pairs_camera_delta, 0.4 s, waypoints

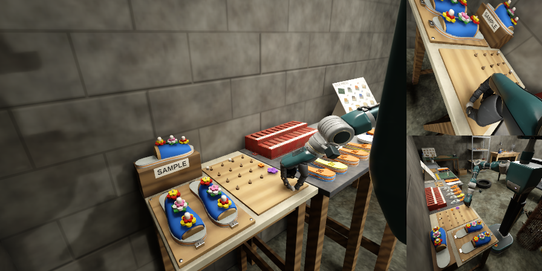R 304 170 636, 11 94 32, -91 -4 42, 2, tips 15 33 124, 17 57 125, 7 43 70, -10 40 62, -21 40 56. Base. Camera 419, -10 -94 -32

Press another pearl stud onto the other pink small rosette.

position x=+0 y=-4 z=-1 grip=-2 thumb thumb_x=+1 thumb_y=+9 thumb_z=-3 index index_x=+1 index_y=-9 index_z=-3 middle middle_x=+0 middle_y=+0 middle_z=-5 ring ring_x=+0 ring_y=+0 ring_z=-5 little little_x=+0 little_y=+1 little_z=-3 | base forward=+0 left=+0 turn_left=+0.0
